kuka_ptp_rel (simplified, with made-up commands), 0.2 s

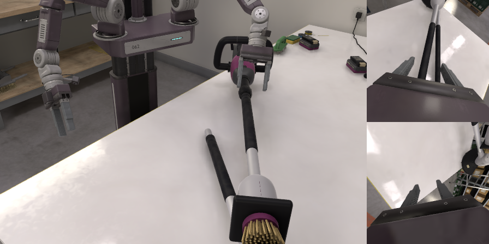R joints 56 54 103 103 35 -83, 458 -521 1036, 71 -6 -71, 67 37 64, 53. L joints 5 53 72 54 37 99, 659 106 1132, 48 -45 -75, -63 -78 7, 82. Torso joints 833. Camera 1490 -708 1704, -71 45 -54, 53 85 1

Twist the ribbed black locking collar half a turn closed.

END
